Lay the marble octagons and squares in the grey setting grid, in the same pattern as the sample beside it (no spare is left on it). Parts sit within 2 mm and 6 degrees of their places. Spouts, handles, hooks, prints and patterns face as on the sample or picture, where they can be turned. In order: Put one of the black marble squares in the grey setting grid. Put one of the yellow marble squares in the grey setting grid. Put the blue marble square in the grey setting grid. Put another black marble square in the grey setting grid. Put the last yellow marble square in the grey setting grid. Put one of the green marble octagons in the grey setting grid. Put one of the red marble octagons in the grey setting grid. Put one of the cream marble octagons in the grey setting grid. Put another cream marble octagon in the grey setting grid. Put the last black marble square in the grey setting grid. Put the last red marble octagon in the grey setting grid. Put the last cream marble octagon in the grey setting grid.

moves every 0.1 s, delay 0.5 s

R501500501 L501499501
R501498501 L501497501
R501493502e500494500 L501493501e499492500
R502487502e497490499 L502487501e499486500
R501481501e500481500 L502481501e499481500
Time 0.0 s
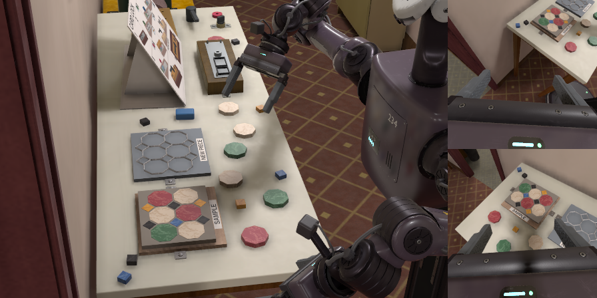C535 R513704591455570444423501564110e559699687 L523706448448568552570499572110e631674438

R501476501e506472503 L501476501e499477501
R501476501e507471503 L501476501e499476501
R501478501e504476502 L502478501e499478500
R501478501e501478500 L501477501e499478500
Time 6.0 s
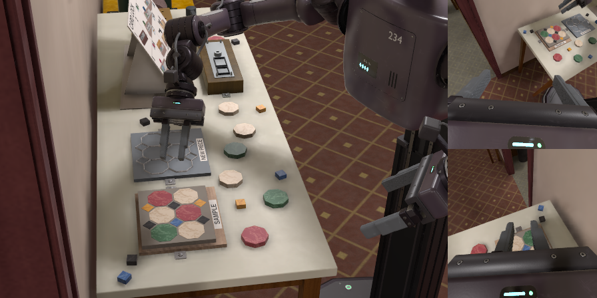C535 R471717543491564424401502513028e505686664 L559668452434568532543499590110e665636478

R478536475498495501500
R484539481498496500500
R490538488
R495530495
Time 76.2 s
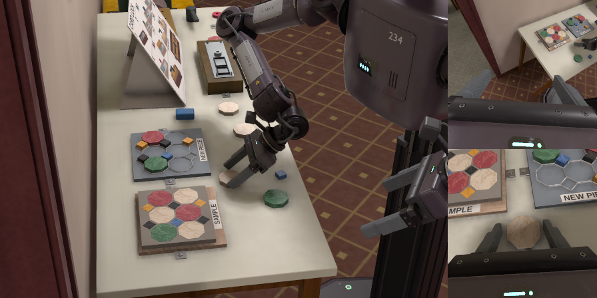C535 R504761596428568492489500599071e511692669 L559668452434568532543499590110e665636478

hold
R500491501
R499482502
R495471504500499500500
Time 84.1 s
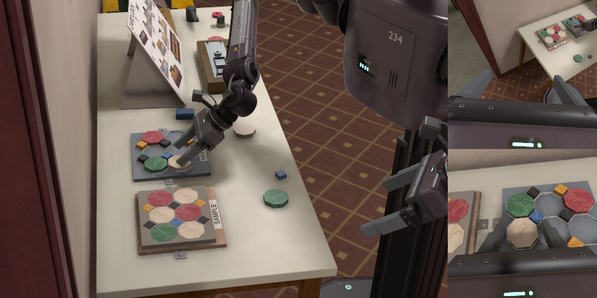C535 R471754610428568490486500599066e519666690 L559668452434568532543499590110e665636478

Re503506501
hold
Re504506502
R501497503499501500505
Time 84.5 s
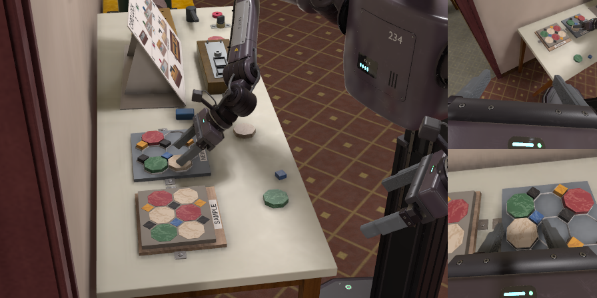C535 R471754610428568490486500599066e520668691 L559668452434568532543499590110e665636478

R509492518500504500500
R514484533500509501500
R519488542500514501500
R521494546500517501500
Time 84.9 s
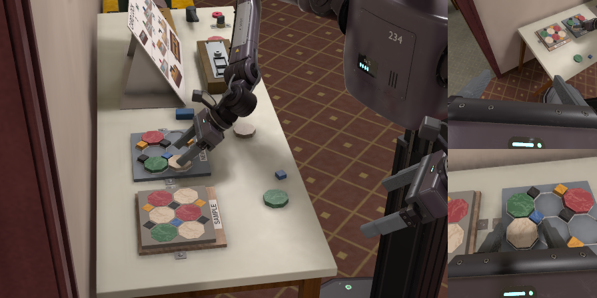C535 R471754610427568490486500599066e521670692 L559668452434568532543499590110e665636478

R521497547500518501500
R521498548501518501500
R521499548501519501500e498483496
R522500548501519502500e493484494
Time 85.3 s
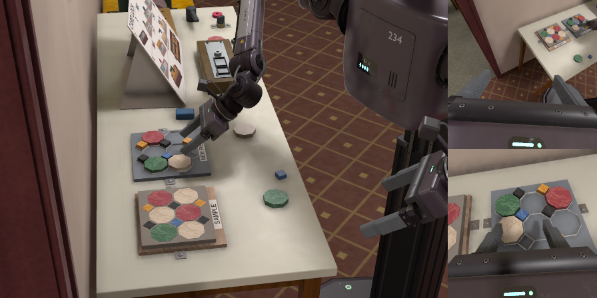C535 R477750622427568499499500600071e524659695 L559668452434568532543499590110e665636478

R522502548501518502500e495488495
R522502547500518501500e503497501
R522502547500519501500e509503507
R521503547501518502500e510507510
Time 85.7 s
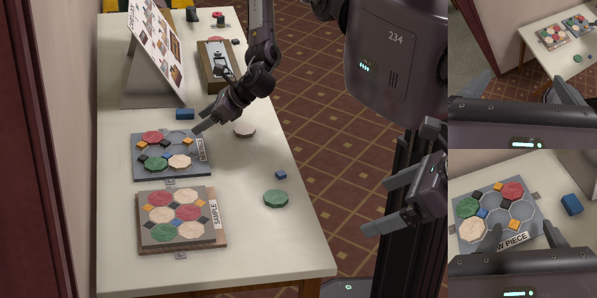C535 R486749643428567520527500596071e525649695 L559668452434568532543499590110e665636477

R520506544501515501500e514508509
R518507540501511501500e515500511
R514510529500506500500e509498504
R510513517e500505499
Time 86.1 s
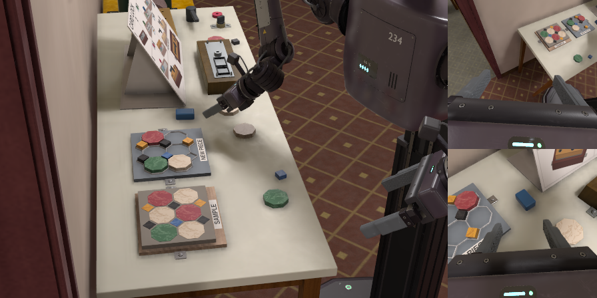C535 R495750664436565540553500585071e525645695 L559668452434568532543499590110e665636478

R505509507e496507497
R502504502
hold
hold
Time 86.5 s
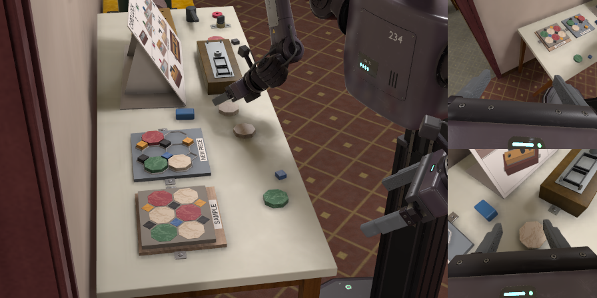C535 R502753681443564551566501575071e531646699 L559668452434568532543499590110e665636478

hold
hold
hold
R501500499
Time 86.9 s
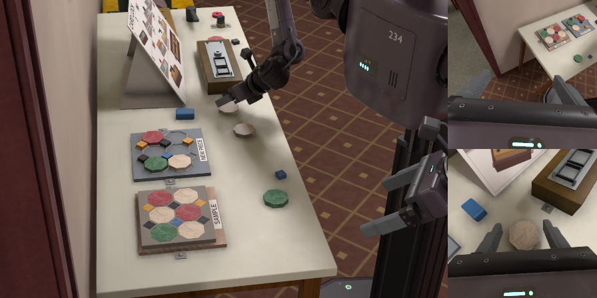C535 R503756683443565551567500575071e530647698 L559668452434568532543499590110e665636478

hold
hold
hold
R501505501
R501510501500499500500
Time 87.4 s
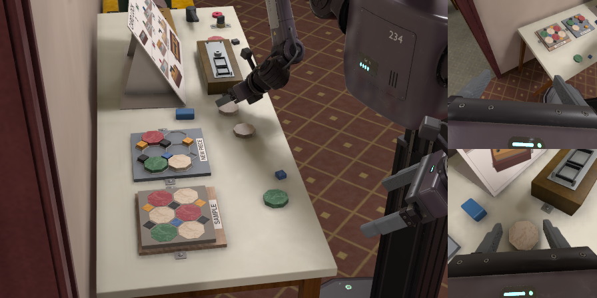C535 R503755683443565551567500575071e530647698 L559668452434568532543499590110e665636477

R501511501
R501509500
R502507500
R502505501
hold
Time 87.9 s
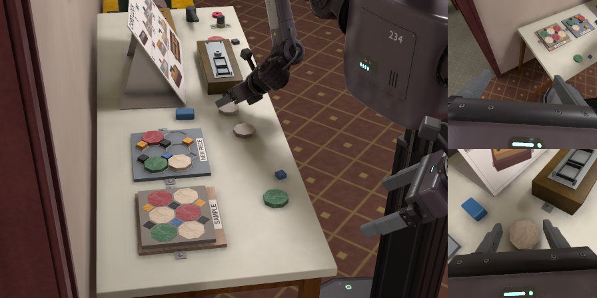C535 R503757683443565551566500575071e529650698 L559668452434568532543499590110e665636478

hold
R501499500500500501478
hold
R501500501
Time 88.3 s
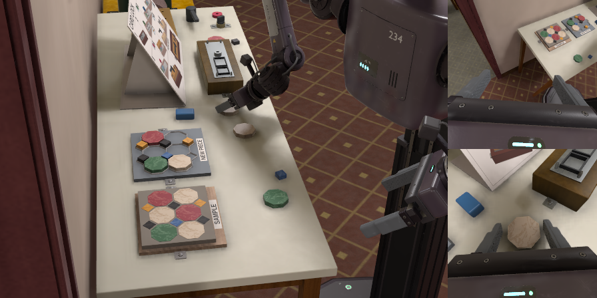C535 R503761682443565550566500575071e528654698 L559668452434568532543499590110e665636478

hold
hold
hold
hold
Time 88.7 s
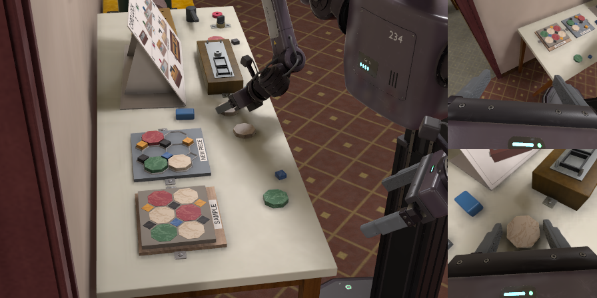C535 R504761682442564550566500575071e527655697 L559668452434568532543499590110e665636478

hold
R501493500
R500484499500499500500
R494477493500495500500
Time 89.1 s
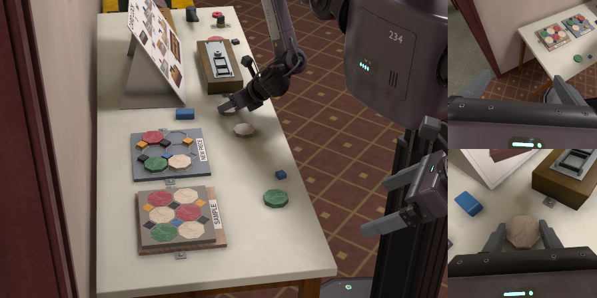C535 R504761683442564550566500575057e527656697 L559668452434568532543499590110e665636478

R487474485500490500500
R482481479500486500500
R479490475500483500500
R477495474500482501500
R477497474500483501500
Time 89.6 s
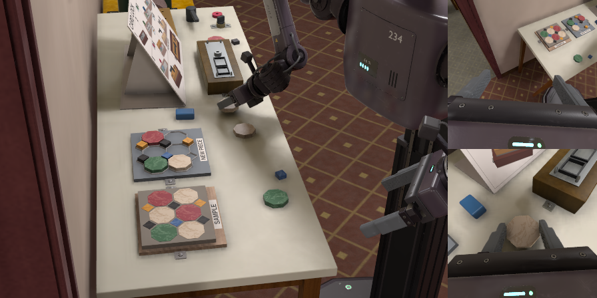C535 R502755681441564548563500577057e528650698 L559668452434568532543499590110e665636478

R477499474500483500500
R478499473500482500500
R479500473499482500500
R478500474499482500500
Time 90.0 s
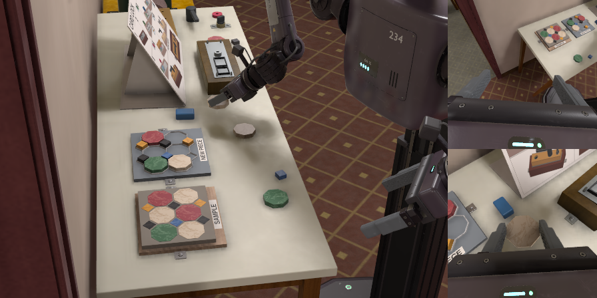C535 R493749670431564533543500590057e529644697 L559668452434568532543499590110e665636477

R478501474500483500500
R478501473500483500500
R477503473500485500500
R478506474500488499500
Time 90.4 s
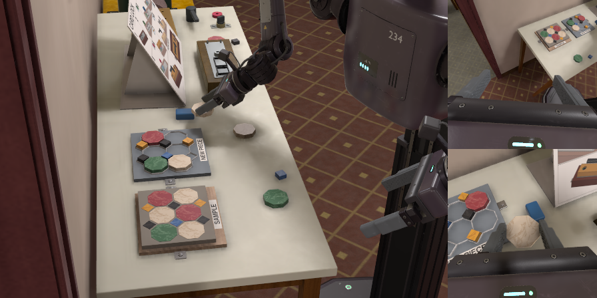C535 R482749658424564513517500599057e530642697 L559668452434568532543499590110e665636478

R485509481499493500500
R493510490
R498506496
R500501500
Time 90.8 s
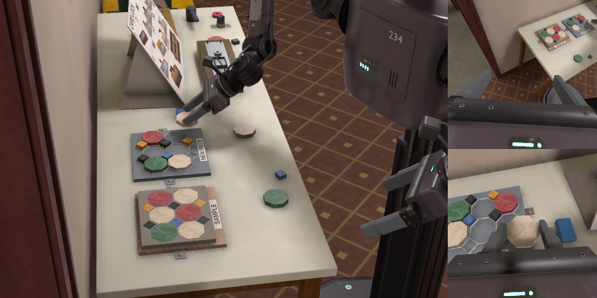C535 R472750646423564494492499600057e530643697 L559668452434568532543499590110e665636478

hold
hold
R501504501
R501508501500499500500
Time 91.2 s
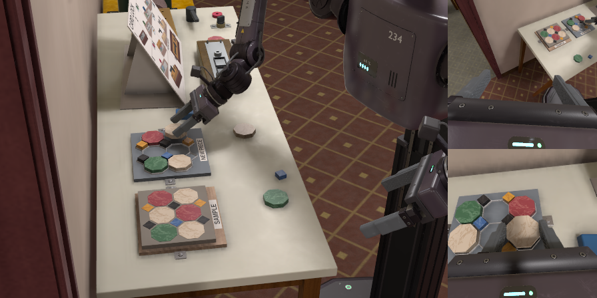C535 R467754640424564489486500599057e528648697 L559668452434568532543499590110e665636478

R501508501
R501506501
R501505500
R501503500
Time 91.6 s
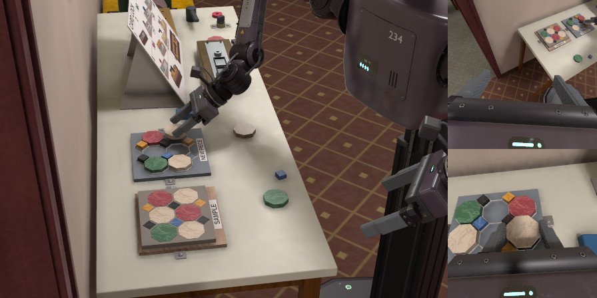C535 R467755640424564489486500599057e527649697 L559668452434568532543499590110e665636477

hold
hold
R501500500500500500510
R501500500500500500509
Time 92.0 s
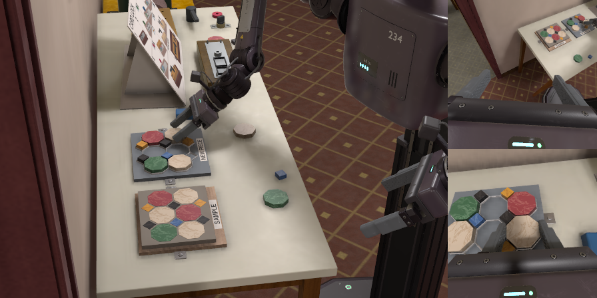C535 R467758640424564488485500599057e527652697 L559668452434568532543499590110e665636478

hold
hold
hold
hold
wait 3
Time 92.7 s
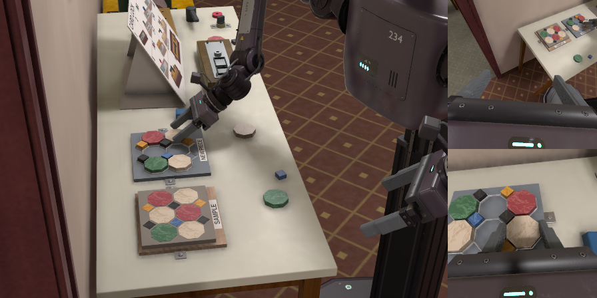C535 R467759640424564488485500599064e526652697 L559668452434568532543499590110e665636477

hold
R500499502
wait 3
R501493500
R502485501500499500469
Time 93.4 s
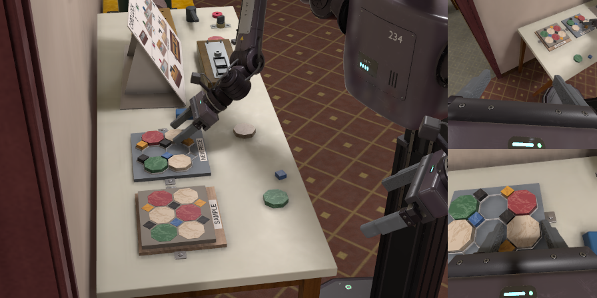C535 R467759640424564488485500599066e526652697 L559668452434568532543499590110e665636478

R509476502501495499500
R517469502501491498500
R527469503500487498500
R534471505500485498500
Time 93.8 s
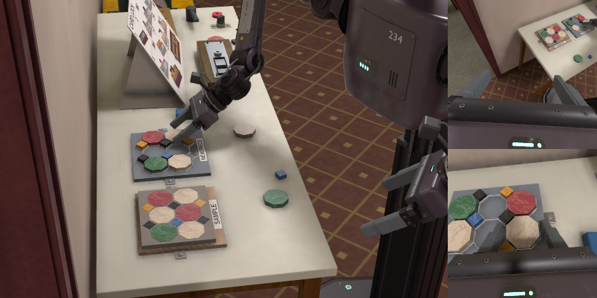C535 R467757640424564488485500599066e527651697 L559668452434568532543499590110e665636477

R535474505501486498500
R532478504500488498500
R523484504500493499500
R514490503
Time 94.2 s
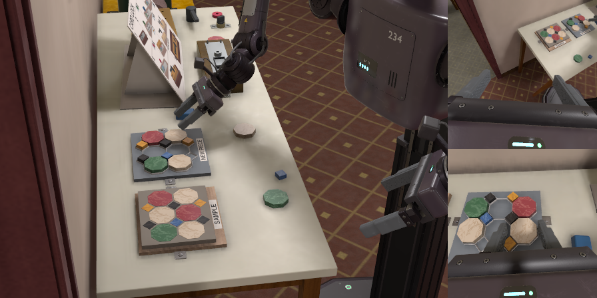C535 R474745641428566479472500596039e533634696 L559668452434568532543499590110e665636478

R508495501
hold
hold
hold
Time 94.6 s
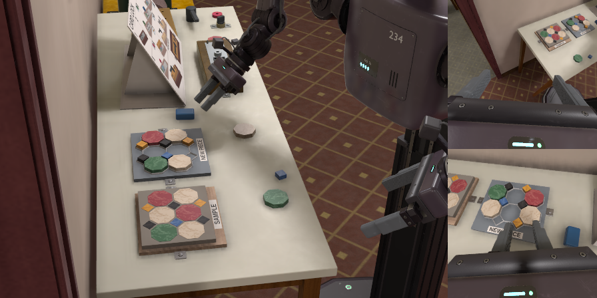C535 R487735643434568468456500590035e539617691 L559668452434568532543499590110e665636478

hold
hold
B498497500
B495491500
B492484500
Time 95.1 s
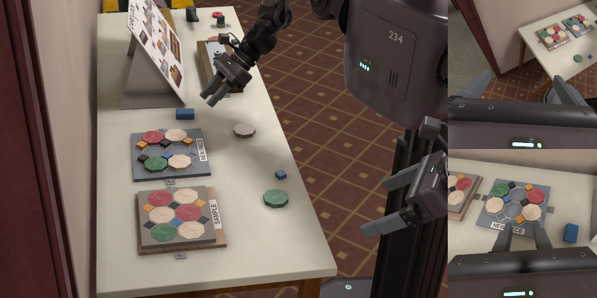C535 R489734643434568468456500590035e540616690 L559668452434568532543499590110e665636478

R500501505 B488477500
B485471499
B482466499
B479461500
B477456500
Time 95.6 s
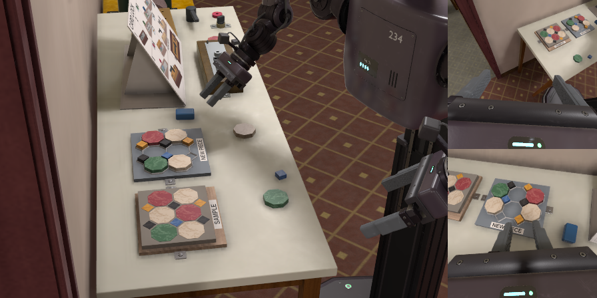C535 R489734645434568468456499590035e539616694 L559668454434568533543498590110e665636482

B475451499
B473448499
B471445499
B469442499
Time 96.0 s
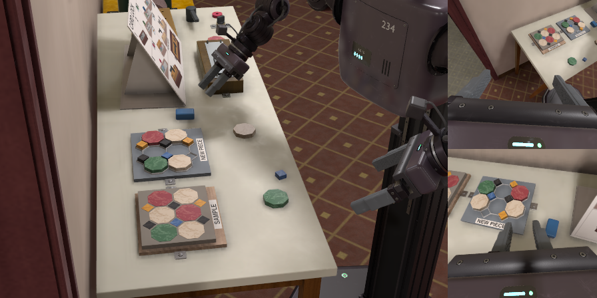C535 R487734662434568468456500590035e538616711 L557668471434568533543499590110e663636498

B468440500
B468439500
B468438499
B468438499
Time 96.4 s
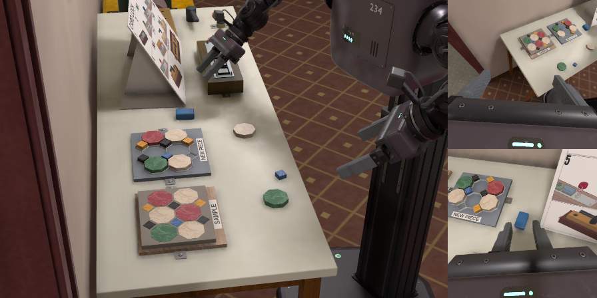C535 R485734687434568468457500590035e535616738 L554668495434568533543499590110e660636524

B468440499
B469442499
B470443499
B472446500
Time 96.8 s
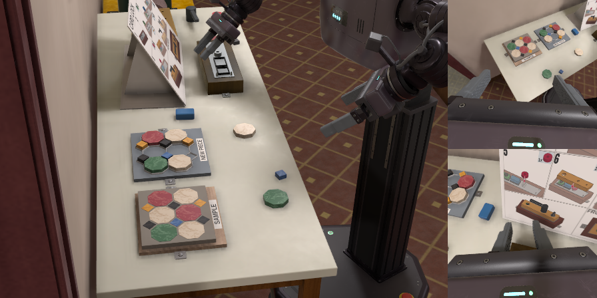C535 R482734718434568468457500590035e532616769 L551668526434568533543499590110e657636555

B474449500
B476453499
B478458499
B480463500
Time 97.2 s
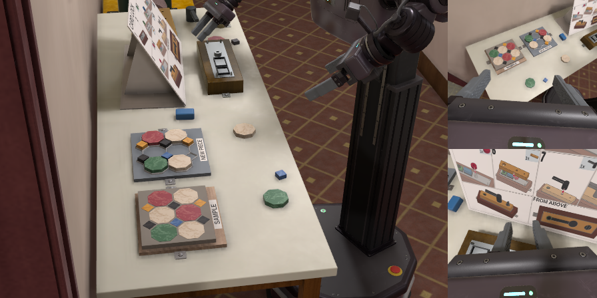C535 R479734749434568469457500590035e530616799 L548667557434568533544499590110e653636585

R502499499500500500500 B483468500
B486474500
B490481500
B493487500
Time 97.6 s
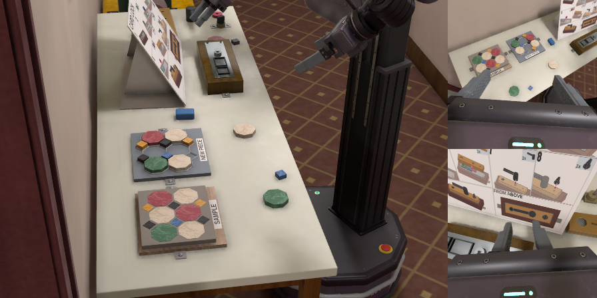C535 R476735774434568469457500590035e528616823 L545667582434568533544499590110e651636609

B497493500
hold
hold
hold
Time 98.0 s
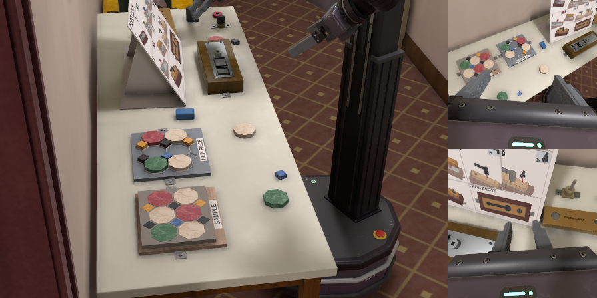C535 R475735789434568468457500590035e526616836 L543667598434568533544499590110e650636622

hold
hold
hold
hold
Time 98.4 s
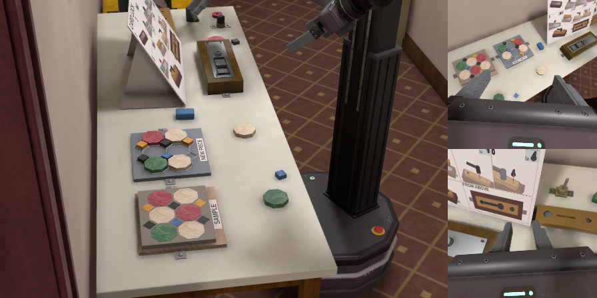C535 R475735792434568469457500590035e526616838 L543668600434568533544499590110e649636624

hold
R501499500
hold
R504501501
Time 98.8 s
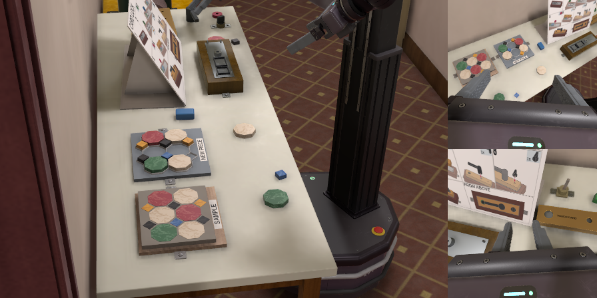C535 R475734791434568469457500590035e526616838 L543668600434568533544499590110e649636624

R509503502
R513504502
R514504501
R513504501e491506500
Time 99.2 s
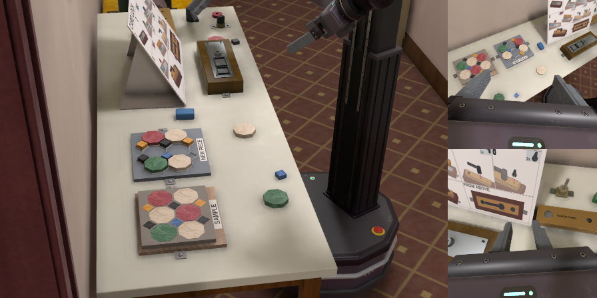C535 R475734791434568469457500590035e526616838 L543668600434568533544499590110e649636624

R512504501e482506495
R512504501e471507488
R512504501e462511481
R513505500e459518479
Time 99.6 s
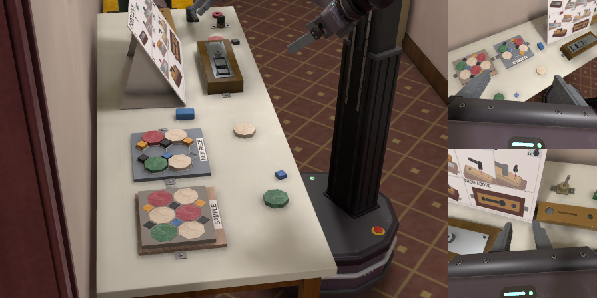C535 R479736792434568469457500590035e525618839 L543668600434568533544499590110e649636624

R515506500e462524481
R517506502e470529487
R518505502e479527494
R518505502500499500500e489525500
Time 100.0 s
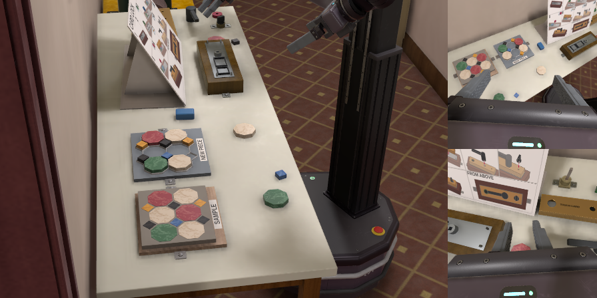C535 R484738792434568469457500590035e513621834 L543668600434568533544499590110e649636624

R520507502e498525509
R529511503e514530526
R536517503e528536537
R533523502e529541532
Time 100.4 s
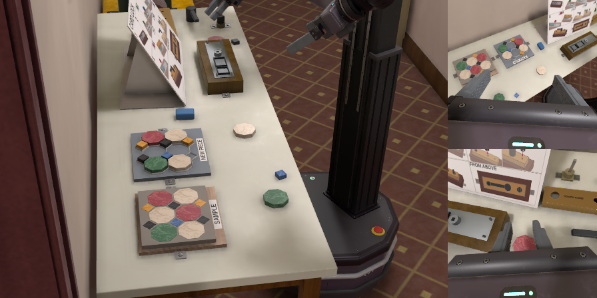C535 R490740792434568469457500590035e499633828 L543668600434568533544499590110e649636624

R524526501
R512522500
R504515500
R501508500
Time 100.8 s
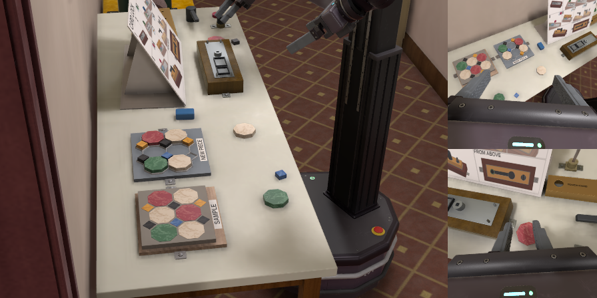C535 R501744793434568468457500590035e505647838 L543668600434568533544499590110e649636624

hold
hold
hold
hold
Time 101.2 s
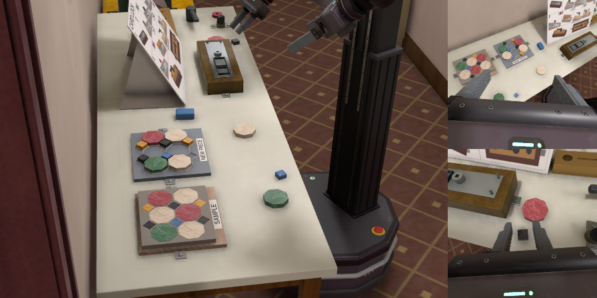C535 R510754793434568468456500590035e512659845 L543668600434568533544499590110e649636624

R500505501
R499510500
R499510500
R500509501
